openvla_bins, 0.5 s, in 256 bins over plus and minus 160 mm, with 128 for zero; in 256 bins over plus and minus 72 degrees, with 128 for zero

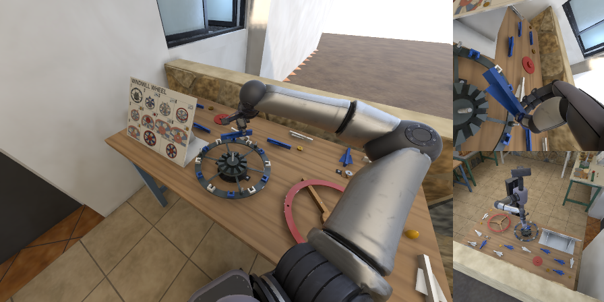R 62 -76 568, 17 70 70, -24 -66 72, 5, tips 13 28 104, 20 46 105, 5 46 105, -9 36 47. Base. Head -26 46. Camera 535, 0 -70 -72

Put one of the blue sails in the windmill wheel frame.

99 126 131 126 154 155 0 128 128 128 128 128 128 128 127 127 128 128 128 128 128 128 128 128
